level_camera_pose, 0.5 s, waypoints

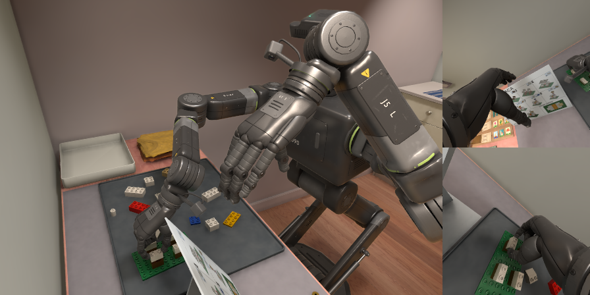R -154 594 520, 2 100 1, -86 2 -52, 15, tips 17 25 124, 16 66 125, 6 45 63, -10 43 56, -22 42 51. L 62 260 381, 0 100 0, 84 0 54, 96, tips 15 12 123, 21 -106 124, 4 -106 125, -13 -107 122, -28 -104 102. Base. Camera 656, 1 48 88, 100 -2 0
R462648380502600501414502448015t500500500i500500500m500500500r500500500l500500500 L515565345500600500584500554096t500500500i500500500m500500500r500500500l500500500 B500500500

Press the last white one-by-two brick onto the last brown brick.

R461649380501600501415502448000t501517495i502483495
